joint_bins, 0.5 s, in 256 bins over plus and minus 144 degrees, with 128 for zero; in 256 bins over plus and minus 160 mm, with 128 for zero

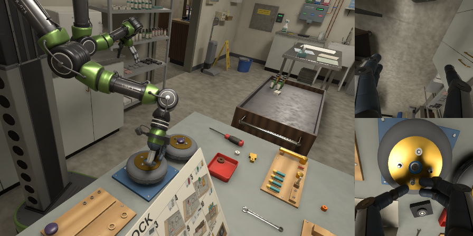R joints -7 29 52 -38 -90 -75, 621 -223 81, 1 1 -100, 9 100 2, 18, tips 0 -18 130, 12 17 130, -12 16 130. L joints 63 -8 118 -43 -111 -86, 166 550 193, 4 13 -99, -98 17 -1, 126, tips 0 75 145, 12 -74 147, -12 -74 147. Torso joints 845. Base. Camera 781 -837 648, -14 85 -50, 97 23 12

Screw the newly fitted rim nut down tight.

129 121 137 132 145 101 37 128 128 128 128 128 128 128 128 128 128 128 128 128 128 128 255 128 128 128 128 128 128 128 128 128 128 128 128 128
